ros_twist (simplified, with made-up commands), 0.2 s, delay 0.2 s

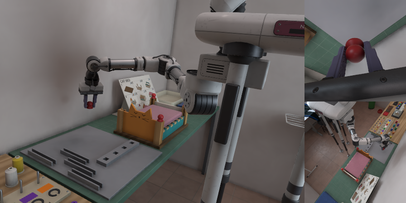R 811 -17 958, 18 -11 -98, 51 86 0, 32. Base. Camera 32 798 1318, 44 -86 -27, -87 -48 10

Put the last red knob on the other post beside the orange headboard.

twist: {linear: {x: -0.108, y: -0.256, z: 0.057}, angular: {x: 0.00, y: 0.00, z: 0.00}}
gripper: {position: 0.000}
cmd_vel: {linear: {x: 0.000, y: 0.000}, angular: {z: 0.00}}
